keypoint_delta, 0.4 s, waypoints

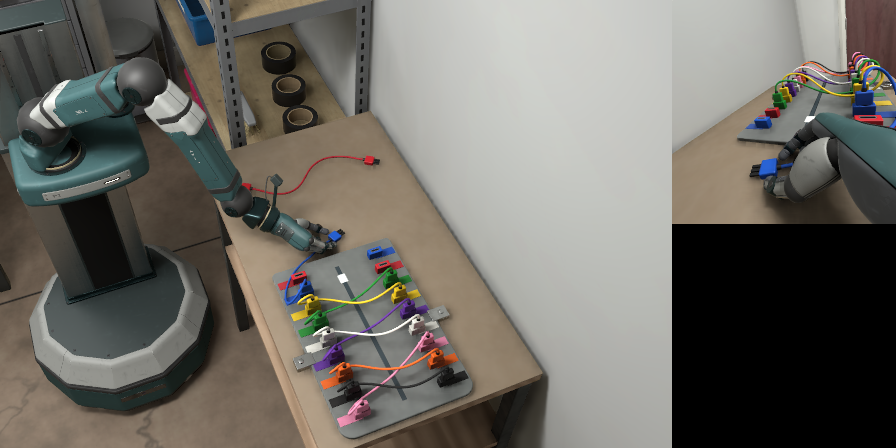R -24 1422 1163, 74 57 36, 44 0 -90, 15, tips 16 26 124, 15 70 125, 6 43 74. Base. Camera 1434, 0 76 65, 100 0 0

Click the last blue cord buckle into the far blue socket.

R500501500504499490495499509t499508500i500492500m500500499 B500500500
